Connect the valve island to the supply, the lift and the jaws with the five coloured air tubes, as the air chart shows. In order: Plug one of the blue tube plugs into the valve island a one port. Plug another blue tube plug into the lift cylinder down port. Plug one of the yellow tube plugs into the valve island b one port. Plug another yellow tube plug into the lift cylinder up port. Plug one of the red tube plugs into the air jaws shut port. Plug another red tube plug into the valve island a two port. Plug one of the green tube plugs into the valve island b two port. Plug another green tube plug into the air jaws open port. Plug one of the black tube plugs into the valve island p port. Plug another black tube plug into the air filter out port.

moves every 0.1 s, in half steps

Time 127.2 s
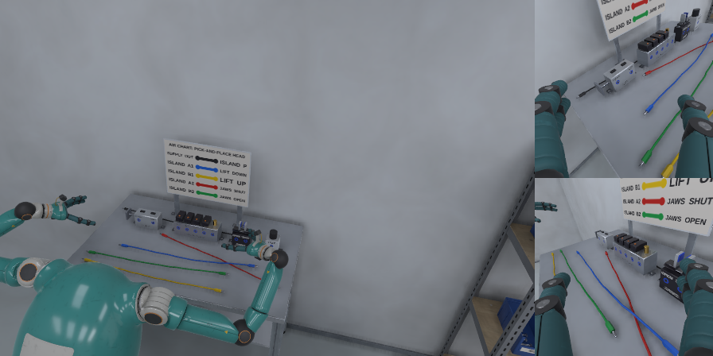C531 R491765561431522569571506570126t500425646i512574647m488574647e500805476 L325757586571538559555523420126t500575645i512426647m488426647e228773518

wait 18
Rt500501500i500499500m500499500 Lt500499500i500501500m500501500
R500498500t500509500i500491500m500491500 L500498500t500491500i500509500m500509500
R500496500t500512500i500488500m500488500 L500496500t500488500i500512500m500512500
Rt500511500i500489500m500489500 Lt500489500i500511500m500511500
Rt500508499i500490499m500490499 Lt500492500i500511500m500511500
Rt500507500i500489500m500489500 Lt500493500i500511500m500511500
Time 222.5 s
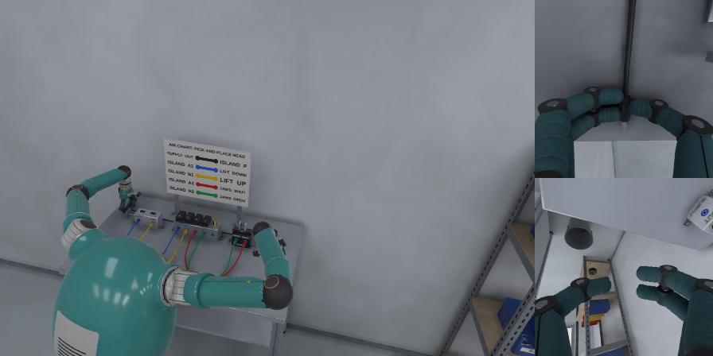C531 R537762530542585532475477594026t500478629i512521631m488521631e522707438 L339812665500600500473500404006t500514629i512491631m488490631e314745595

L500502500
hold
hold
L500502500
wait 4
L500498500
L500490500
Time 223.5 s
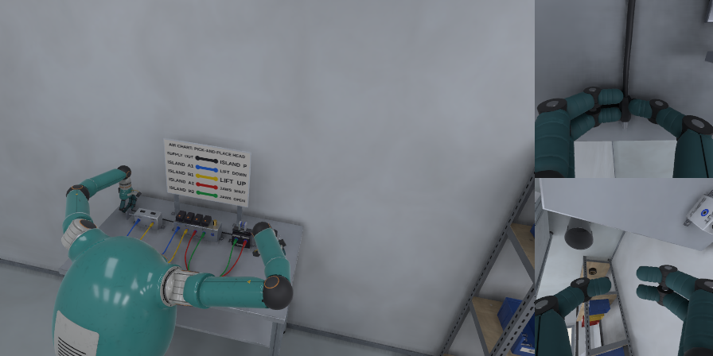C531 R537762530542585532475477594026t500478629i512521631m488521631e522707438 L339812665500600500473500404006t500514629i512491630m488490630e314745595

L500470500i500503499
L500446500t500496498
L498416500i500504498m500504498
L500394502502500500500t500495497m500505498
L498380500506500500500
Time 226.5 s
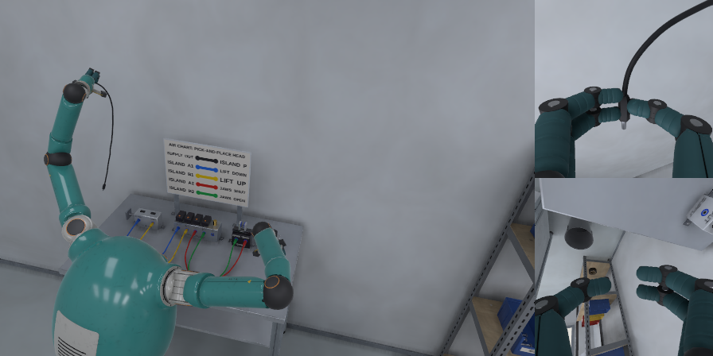C531 R537762530542585532475477594026t500478629i512521631m488521631e522707438 L332629636490512599461591485005t500512629i512491632m488490631e310692580

L572462443512522497500
L592480442510528495500
L606494443508532495500
L610500442506534496500e527494510
L612500440506536496500e529494510
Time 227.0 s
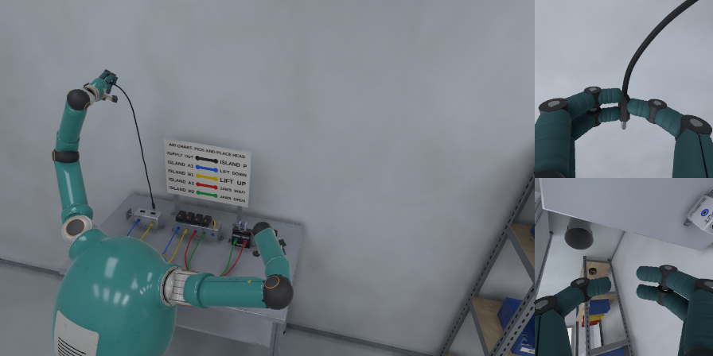C531 R537762530542585532475477594026t500478629i512521631m488521631e522707438 L359625620517504598463593503005t500512629i512491632m488490631e318688581

L610500438506538494500e535492512
L612502442506536494500e541494513
L611500444506536494500
L612502444506536496500
L610498440506536496500
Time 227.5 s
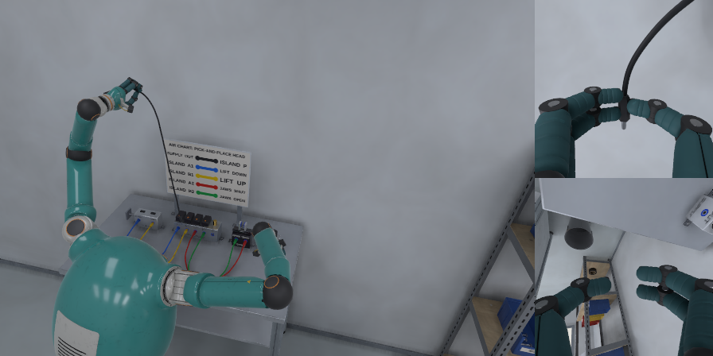C531 R537762530542585532475477594026t500478629i512521631m488521631e522707438 L390624603549497587472594519005t500512629i512491632m488490631e329686585

L612500442506536496500
L611500444506536494500
L605502447506534494500
L591502454506530496500
L568500465504522498500e532504506
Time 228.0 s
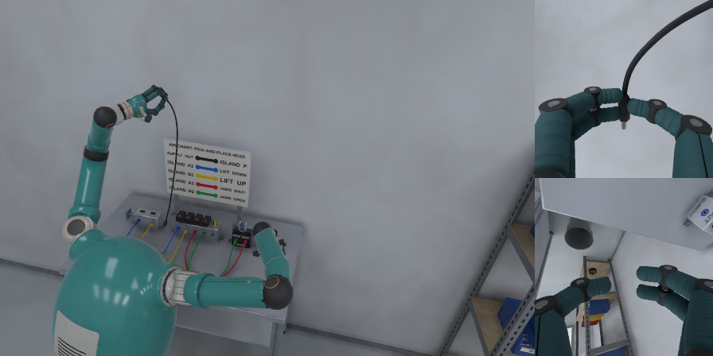C531 R537762530542585532475477594026t500478629i512521631m488521631e522707438 L418624589572490569483594531005t500512629i512491632m488490631e345687588

L543500477502514498500e518502503
L519500489
hold
L500500502500502500500
hold
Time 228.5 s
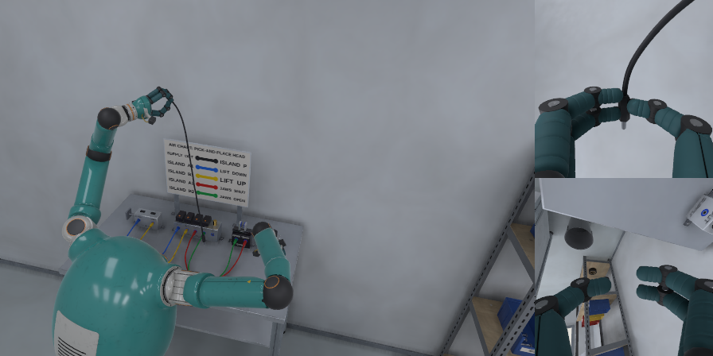C531 R537762530542585532475477594026t500478629i512521631m488521631e522707438 L422624587575489565486594532005t500512629i512491632m488490631e348687588

hold
hold
hold
L500500500 B500499501
B500496502
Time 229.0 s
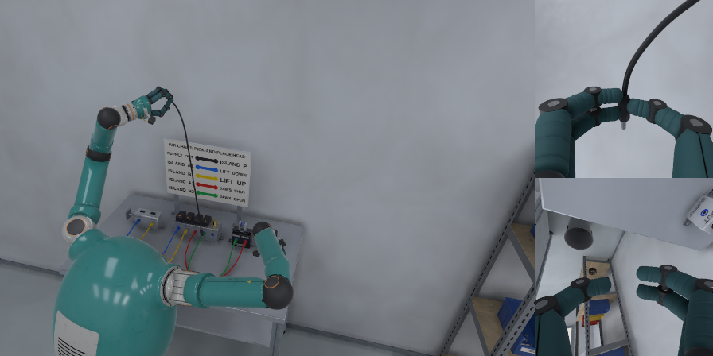C531 R537762530542585532475477594026t500478629i512521631m488521631e522707438 L421624587575489565486594532005t500512629i512491632m488490631e347687588

B500493502
B500490503
B500487505
B500483506
B500480507
